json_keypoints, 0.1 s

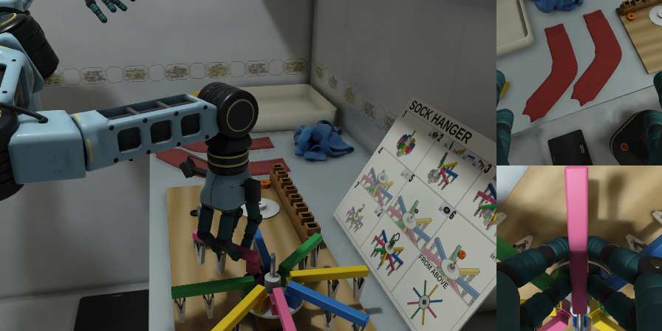R 278 -511 916, 0 -1 -100, 94 35 0, 7, tips 19 -12 129, 19 11 131, -19 11 131, -19 -12 130. L 386 182 1204, 55 -41 -73, -67 -73 -9, 112, tips 19 66 131, 19 -66 131, -19 -66 131, -19 66 131. Base. Camera -55 -1053 1339, 51 75 -41, 83 -56 0
{"right": {"points": [277.8, -510.1, 1036.2, 265.8, -515.5, 916.1, 291.0, -506.0, 916.2], "thumb": [18.8, -12.1, 129.4], "index": [18.6, 11.0, 130.7], "middle": [-18.6, 11.4, 130.5], "ring": [-18.6, -11.7, 130.2]}, "left": {"points": [320.9, 231.1, 1292.0, 342.0, 133.9, 1197.9, 430.6, 230.6, 1210.2], "thumb": [18.6, 66.1, 131.0], "index": [18.6, -66.2, 131.0], "middle": [-18.6, -66.2, 131.0], "ring": [-18.6, 66.1, 131.0]}, "base": [0.0, 0.0, 0.000]}

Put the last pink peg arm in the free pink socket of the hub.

{"right": {"points": [277.3, -508.3, 1025.5, 269.0, -512.8, 905.5, 287.8, -505.8, 905.6], "thumb": [19.1, 12.9, 115.4], "index": [18.6, -28.4, 101.1], "middle": [-18.6, -27.7, 101.1], "ring": [-18.6, 26.3, 101.8]}, "left": {"points": [320.7, 231.0, 1292.0, 341.9, 133.8, 1198.0, 430.5, 230.4, 1210.3]}}
